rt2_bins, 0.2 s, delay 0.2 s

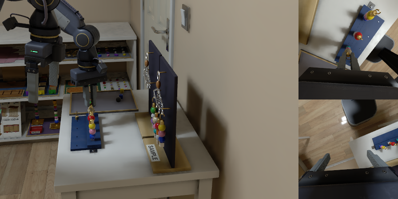R 377 -312 268, -11 2 -99, 30 95 -2, 110. L 484 5 93, 0 0 -100, -91 -40 0, 12. Base. Camera 486 -1196 594, 15 91 -38, 99 -16 0

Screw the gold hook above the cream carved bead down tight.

0 128 128 128 128 128 128 0 128 128 128 128 128 76 255 128 128 128
